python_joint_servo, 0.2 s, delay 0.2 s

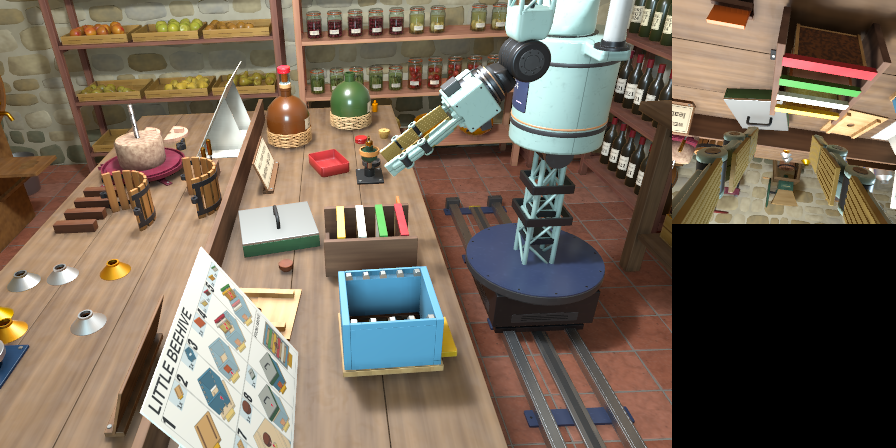R joints -61 54 126 58 -52 0, 590 540 226, 79 4 -61, -4 100 1, 69. Torso joints 218. Base. Camera 717 1647 706, 1 -86 -50, -100 1 -4
arm.servo_j([-1.065, 0.939, 2.191, 1.020, -0.912, 0.000])
arm.gripper.move(0.069)
torso.move(0.218)
base.move(0.000, 0.000, 0.000)

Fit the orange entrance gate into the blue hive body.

arm.servo_j([-1.083, 1.025, 2.286, 0.951, -0.953, 0.184])
arm.gripper.move(0.082)
